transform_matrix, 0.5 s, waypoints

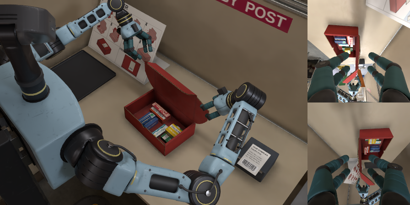R 551 -198 1046, 8 60 -80, -100 8 -4, 43, tips 18 -29 130, 19 30 131, -19 30 131, -19 -29 131. L 553 188 1045, 7 -60 -80, 100 8 3, 43, tips 19 30 131, 19 -30 131, -19 -30 131, -19 30 131. Base. Camera -88 -618 1919, 43 49 -76, 75 -66 0
right matrix: -0.038 -0.996 0.079 0.551 -0.795 0.078 0.601 -0.198 -0.605 -0.040 -0.795 1.046; gripper: 0.043; thumb: 0.018 -0.029 0.130; index: 0.019 0.030 0.131; middle: -0.019 0.030 0.131; ring: -0.019 -0.029 0.131
left matrix: -0.043 0.997 0.072 0.553 0.797 0.077 -0.598 0.188 -0.602 0.032 -0.798 1.045; gripper: 0.043; thumb: 0.019 0.030 0.131; index: 0.019 -0.030 0.131; middle: -0.019 -0.030 0.131; ring: -0.019 0.030 0.131
base: 0.000 0.000 0.000

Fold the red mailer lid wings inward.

right matrix: -0.042 -0.996 0.075 0.554 -0.795 0.079 0.601 -0.170 -0.605 -0.035 -0.795 1.007; gripper: 0.030; thumb: 0.018 -0.027 0.130; index: 0.019 0.024 0.130; middle: -0.019 0.025 0.130; ring: -0.019 -0.025 0.130
left matrix: -0.041 0.996 0.075 0.559 0.796 0.079 -0.600 0.159 -0.604 0.035 -0.796 1.008; gripper: 0.029; thumb: 0.019 0.026 0.130; index: 0.019 -0.024 0.130; middle: -0.019 -0.024 0.130; ring: -0.019 0.024 0.130
